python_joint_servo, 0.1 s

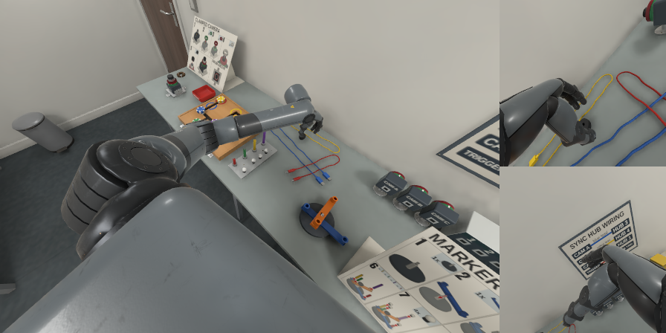R joints 6 68 38 127 -108 78 -83, 494 -276 500, 59 67 -45, 70 -70 -12, 96, tips 17 -13 122, 29 106 123, 6 107 125, -18 107 121. L joints 40 37 -40 82 46 -56 11, 690 159 87, 0 0 -100, -89 45 0, 52, tips 17 -12 123, 27 -81 125, 6 -81 124, -13 -40 66. Torso joints 745. Base. Head 37 57. Camera 105 42 636, 43 33 -84, 61 -79 0
right.servo_j([0.103, 1.184, 0.665, 2.210, -1.891, 1.358, -1.440])
right.gripper.move(0.096)
right.move_thumb(0.017, -0.013, 0.122)
right.move_index(0.029, 0.106, 0.123)
right.move_middle(0.006, 0.107, 0.125)
right.move_ring(-0.018, 0.107, 0.121)
left.servo_j([0.698, 0.639, -0.696, 1.426, 0.803, -0.984, 0.200])
left.gripper.move(0.052)
left.move_thumb(0.017, -0.012, 0.123)
left.move_index(0.027, -0.081, 0.125)
left.move_middle(0.006, -0.081, 0.124)
left.move_ring(-0.013, -0.040, 0.066)
torso.move(0.745)
base.move(0.000, 0.000, 0.000)
head.move(0.654, 1.002)

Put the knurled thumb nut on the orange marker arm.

right.servo_j([0.103, 1.183, 0.666, 2.209, -1.890, 1.358, -1.442])
left.servo_j([0.731, 0.582, -0.700, 1.282, 0.702, -0.946, 0.313])
left.gripper.move(0.053)
left.move_index(0.026, -0.080, 0.125)
left.move_middle(0.006, -0.080, 0.124)
left.move_ring(-0.013, -0.041, 0.066)
